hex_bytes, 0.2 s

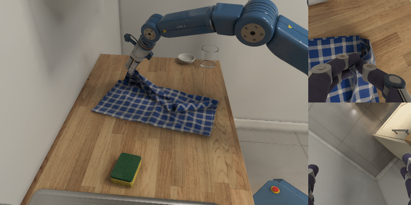R 534 420 1381, -3 100 -7, -79 -7 -61, 126, tips 0 -75 146, 12 74 147, -12 74 147. L -71 530 943, -34 85 40, 55 -16 82, 0, tips 0 2 145, 12 -8 148, -12 -16 146. Camera 646, 1 60 80, 100 -2 0

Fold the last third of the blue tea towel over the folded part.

8008008008008008000008008008008008008008008008008485F58687BC8B87EFFF2800800800800800800800800800
